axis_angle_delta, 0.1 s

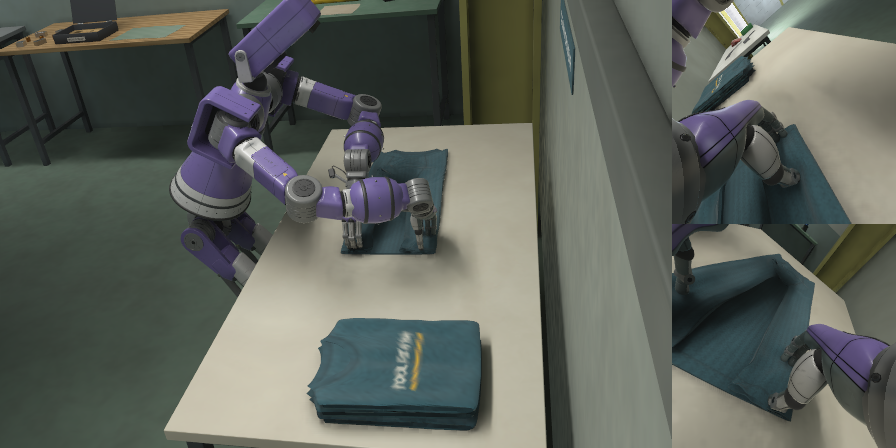R 567 -175 824, 0 0 -100, 1 100 0, 56, tips 15 11 124, 21 82 125, 4 82 125, -13 83 122. L 368 -174 824, 0 0 -100, 1 100 0, 56, tips 15 -11 124, 21 -82 125, 4 -82 125, -13 -83 122. Base. Camera 815 -1834 1858, -25 83 -50, 97 21 -13

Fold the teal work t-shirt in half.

right position: 0.1 0.1 -0.7; rotation: -0.71 -0.70 0.06 0.1; gripper: 5.6; thumb: 0.0 0.0 0.0; index: 0.0 0.0 0.0; middle: 0.0 0.0 0.0; ring: 0.0 0.0 0.0
left position: -0.1 0.1 -0.7; gripper: 5.6; thumb: 0.0 0.0 0.0; index: 0.0 -0.1 0.0; ring: 0.0 0.0 0.0
